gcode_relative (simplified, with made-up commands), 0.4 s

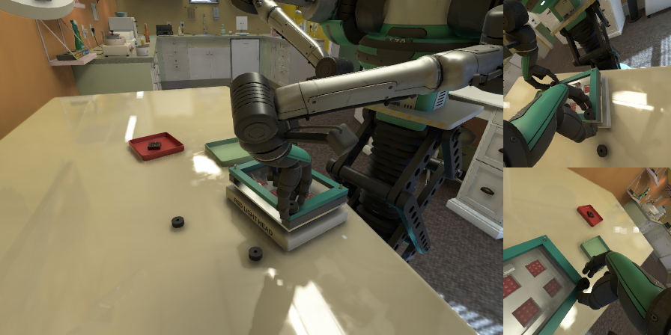R 359 -99 95, 0 0 -100, 30 -95 0, 37, tips 15 21 125, 23 72 125, 6 72 125, -10 40 66, -21 39 60. L 495 89 95, -1 1 -100, 91 41 0, 36, tips 15 -21 124, 23 -72 125, 6 -72 125, -10 -40 66, -22 -39 59. Base. Camera 780 372 380, -51 -72 -47, -82 58 1

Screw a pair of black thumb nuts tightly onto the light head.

T1 G91 G1 X-0.4 Y-0.1 Z-0.1 A0.0 B0.0 C-5.3 S22.0
T1 M100 (thumb) 0.0 6.7 -1.0
T1 M100 (index) 0.0 -5.2 -0.7
T1 M100 (middle) 0.0 -5.2 0.5
T1 M100 (ring) 0.0 -0.1 -1.0
T2 G91 G1 X-1.3 Y-1.8 Z0.1 A0.0 B0.0 C-4.2 S22.1
T2 M100 (thumb) 0.5 -7.1 -0.5
T2 M100 (index) 0.3 6.0 -0.4
T2 M100 (middle) 0.0 5.2 -0.4
